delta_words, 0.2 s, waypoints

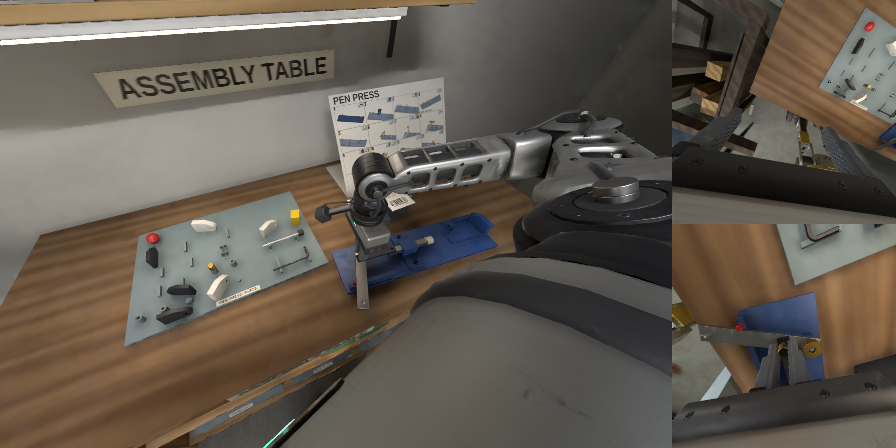R 59 426 298, 0 100 0, -32 0 95, 12. L -530 94 10, 0 100 0, 79 0 62, 110. Base. Head -38 48. Camera 1344, 0 74 67, 100 0 0

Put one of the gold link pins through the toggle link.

R down 2 close 12 L right 0 B500500500
